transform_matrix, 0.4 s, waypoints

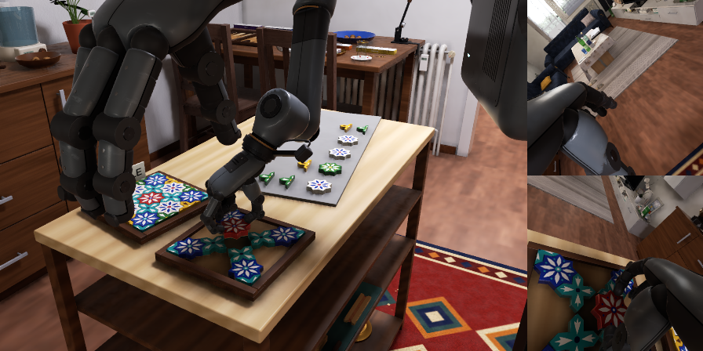R 499 -4 824, 1 0 -100, 82 57 0, 26, tips 17 17 108, 27 75 109, 6 45 64, -14 43 56. L 429 443 1162, 0 1 -100, -49 -87 0, 96, tips 17 13 122, 29 -106 123, 6 -107 125, -18 -107 121. Base. Camera 315 716 1285, 16 -89 -44, -99 -17 -1
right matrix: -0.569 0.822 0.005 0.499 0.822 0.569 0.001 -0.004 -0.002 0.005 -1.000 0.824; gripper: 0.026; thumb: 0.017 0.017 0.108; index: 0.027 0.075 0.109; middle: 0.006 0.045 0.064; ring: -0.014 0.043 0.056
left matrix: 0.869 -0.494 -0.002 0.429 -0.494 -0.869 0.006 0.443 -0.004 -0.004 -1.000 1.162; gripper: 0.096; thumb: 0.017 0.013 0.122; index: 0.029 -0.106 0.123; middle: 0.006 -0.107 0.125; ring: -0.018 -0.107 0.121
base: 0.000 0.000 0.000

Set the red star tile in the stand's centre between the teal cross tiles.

right matrix: -0.562 0.827 0.005 0.493 0.827 0.562 0.001 0.003 -0.002 0.005 -1.000 0.817; gripper: 0.011; thumb: 0.018 0.024 0.106; index: 0.026 0.068 0.107; ring: -0.013 0.043 0.056
